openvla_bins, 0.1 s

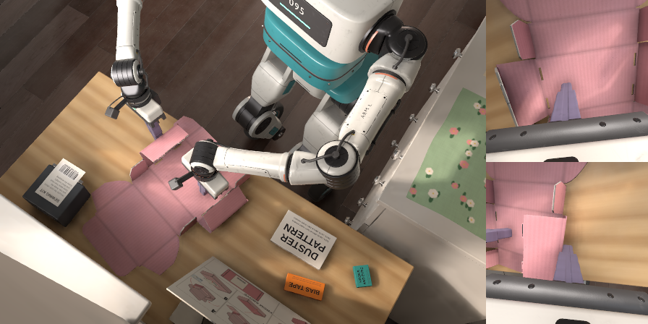R -235 -65 1433, 18 58 79, -65 -54 54, 0. L -105 76 1402, -8 34 94, -67 -71 21, 0. Base. Camera 1338, 2 -39 -92

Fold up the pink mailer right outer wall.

129 128 127 133 124 129 0 128 128 128 128 128 128 0 128 128 128
